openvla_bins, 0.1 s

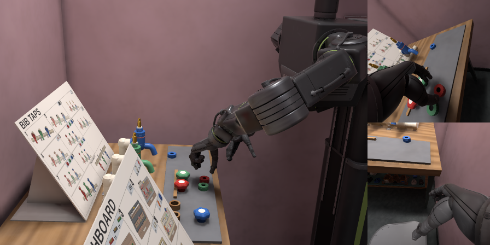R 216 128 1452, 6 97 -22, -89 16 43, 81, tips 13 -10 103, 18 89 104, 3 90 105, -11 90 102, -24 88 86. L 64 137 1170, -2 94 33, 78 22 -59, 39, tips 13 -14 104, 20 -65 106, 5 -65 105, -9 -34 56, -18 -33 50. Camera 570, 3 -94 -33

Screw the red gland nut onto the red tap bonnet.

128 128 128 128 128 128 255 128 128 128 128 128 128 128 128 128 128 128 128 128 128 128 128 133 130 128 128 128 122 128 128 128 128 128 128 128 128 128 128 128 128 128 128 128
